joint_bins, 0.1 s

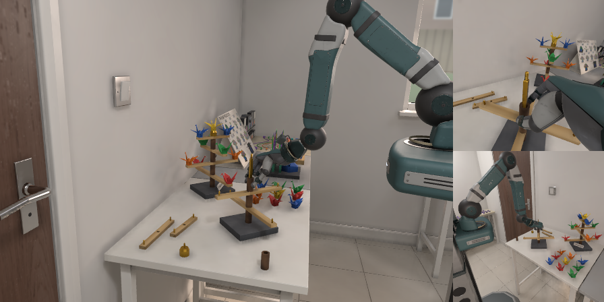R joints -2 41 136 -48 50, 538 49 160, 36 47 -81, 81 -59 1, 15, tips 15 26 124, 15 69 125, 7 44 69. Torso joints 715. Base. Camera 108 1005 506, 47 -85 -23, -87 -49 3

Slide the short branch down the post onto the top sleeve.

128 128 128 128 128 42 128 128 128 128 128 128 128 128 128 128 128 128 128
